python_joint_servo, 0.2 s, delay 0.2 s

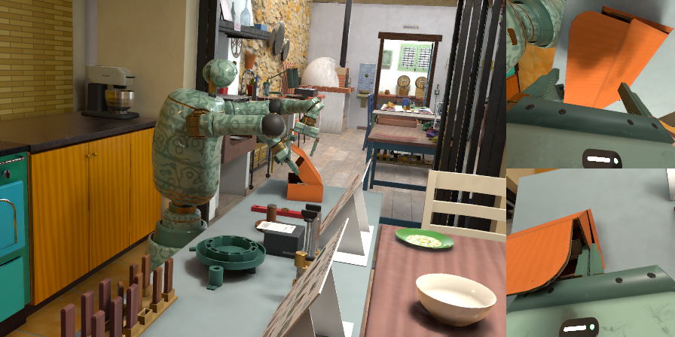R joints 111 24 -106 124 -164 104 78, 513 -65 910, 66 -1 -75, -5 -100 -3, 2. L joints 111 18 -88 77 153 -119 13, 521 51 988, -24 -14 -96, 97 1 -25, 110. Torso joints 230. Base. Camera 413 -2219 1372, -4 98 -21, 100 6 7
right.servo_j([1.934, 0.416, -1.854, 2.173, -2.865, 1.807, 1.364])
right.gripper.move(0.002)
left.servo_j([1.941, 0.317, -1.534, 1.349, 2.673, -2.073, 0.230])
left.gripper.move(0.110)
torso.move(0.230)
base.move(0.000, 0.000, 0.000)

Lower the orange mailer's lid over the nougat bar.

right.servo_j([1.932, 0.418, -1.853, 2.172, -2.864, 1.803, 1.364])
right.gripper.move(0.000)
left.servo_j([1.899, 0.357, -1.531, 1.401, 2.608, -2.049, 0.200])
left.gripper.move(0.103)
